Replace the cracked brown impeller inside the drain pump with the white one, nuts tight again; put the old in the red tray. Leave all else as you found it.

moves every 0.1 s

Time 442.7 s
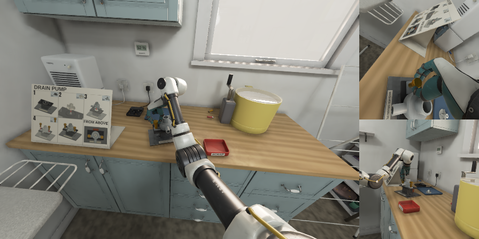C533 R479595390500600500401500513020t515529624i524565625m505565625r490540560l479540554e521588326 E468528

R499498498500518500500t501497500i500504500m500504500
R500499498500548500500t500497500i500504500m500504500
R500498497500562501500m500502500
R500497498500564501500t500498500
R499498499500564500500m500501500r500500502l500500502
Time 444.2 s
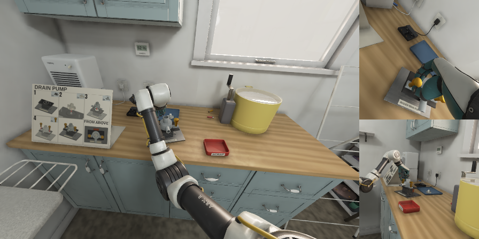C533 R479595390500600500464500593019t517531624i524565626m506565625r490540562l479539556e508600313 E468528

R499497499500436500500t499518494m500491497r500500497
R499497498500435500500t499519494i498489497r500501497l500500498
R500497498500435501500t499516495i498491497m500493497r500500498
R500497498500448502500t500507498i499497499m500497499r499500500l500500499
R500497498500467502500t501499500i500501500m500501500r500500502l500500501
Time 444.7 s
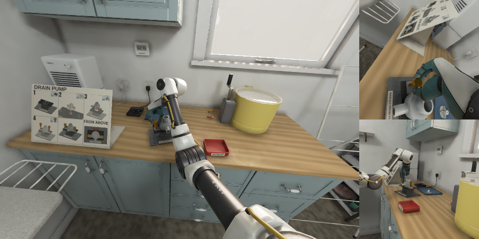C533 R479595390501600500403501524019t515530624i524564626m506565625r490540558l479540553e521589325 E468528

R499497498500503501500t501497500i500503500m500503500r500500502
R499498498500537500500t501496500i500505500m500505500
R499498498500558500500
R499498498500564500500t500498500i500503500m500502500r500500501l501500501
R499498499500564500500t499499500r500500502l500500502
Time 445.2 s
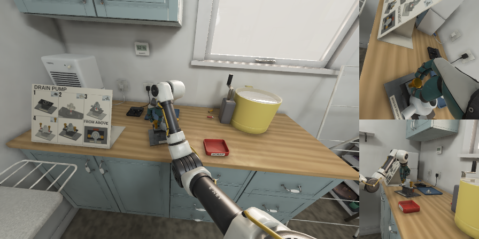C533 R479595390500600500424500565029t517525624i524570626m506570625r490540560l479540554e516598319 E468528

R500498499500564500500t498501500i500498500m501499500r500500504l500499505
R500498499500565499500t499505500i500494500m501495500r500500505
R500498498500565499500
R499497498501555498500t500504500i500494500m500495500
R499497498501538498500t500499500i500498500m500499500
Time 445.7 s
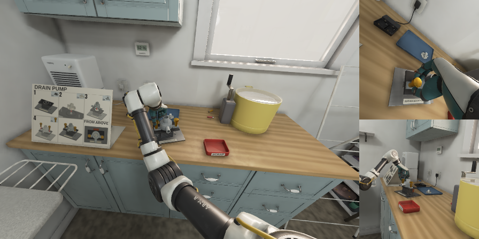C533 R479595390499600499518501598023t515528624i524566626m507566626r490540566l479539559e500596310 E468528

R500497498501520499500t501507498i499495498m500496498r500500499l500500499
R501498498500508499500t502515495i498492497m499492496r500500497l501501498
Rt502520493i498489496m499491496l501501497
Rt502519494r500500497
R500497499501500500500r500500497l500500498
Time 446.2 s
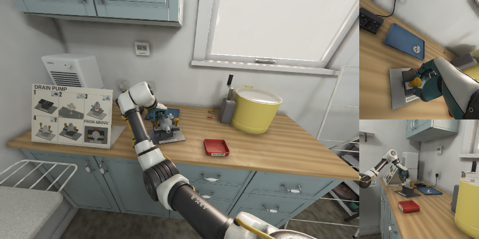C533 R479595390500600500536500593019t515530624i524565625m506564624r491540563l479540557e497594309 E468528

Rl500500498
Rr500500497l500500498
R500497499500494500500t502513497i498492498m500495499r500500497l500501498
R500498499500473500500t501512497m500496499l500501498
R500498499500451500500r499501497l500501498
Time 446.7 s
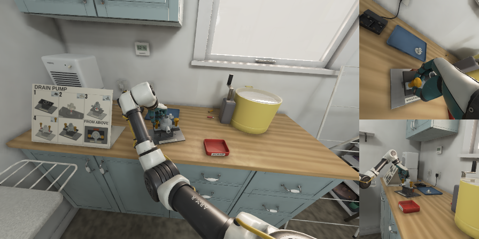C533 R479595390500600500523500597020t515529624i524565625m506564625r491540559l479540553e499596309 E468528

R500498499500439500500t501513496l500501498
R500498499500436500500t501516495i499491497m500494498
R500498499500436500500t501518494i499490497r500501499l500501499
R500498498500437500500t501519494i499489497m500493497r500502499
R499498498500436501500
